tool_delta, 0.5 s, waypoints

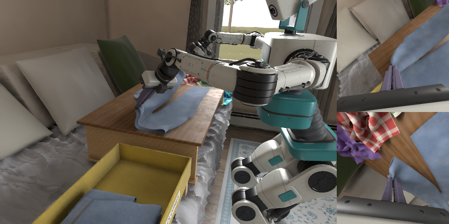R 62 299 1399, -71 70 -6, 26 18 -95, 6. L -104 323 880, -52 72 45, 77 18 61, 3. Base. Camera 1184, 1 39 92, 100 -2 0

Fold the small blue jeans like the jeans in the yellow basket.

R508508491501498499501 L495505494501502501498 B500500500
